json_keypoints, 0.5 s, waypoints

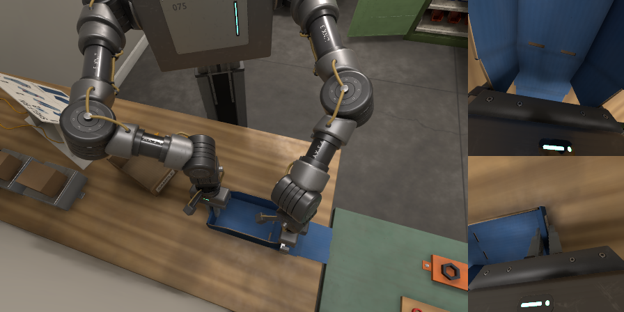R 536 -69 34, 24 -4 -97, -42 -91 -6, 12. L 623 150 15, 0 0 -100, -91 42 0, 110. Base. Camera 789 33 843, -48 -2 -88, 11 99 -8
{"right": {"points": [506.5, -63.7, 150.2, 542.3, -54.7, 34.9, 529.1, -83.3, 32.9]}, "left": {"points": [622.4, 149.7, 134.8, 563.6, 177.3, 14.8, 681.7, 123.0, 14.8]}, "base": [0.0, 0.0, 0.000]}

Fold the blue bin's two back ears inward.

{"right": {"points": [511.9, -54.3, 151.7, 544.2, -53.4, 35.3, 532.0, -79.6, 35.3]}, "left": {"points": [622.1, 149.6, 126.7, 563.1, 177.4, 6.8, 680.8, 122.2, 6.5]}, "base": [0.1, 0.0, 0.001]}
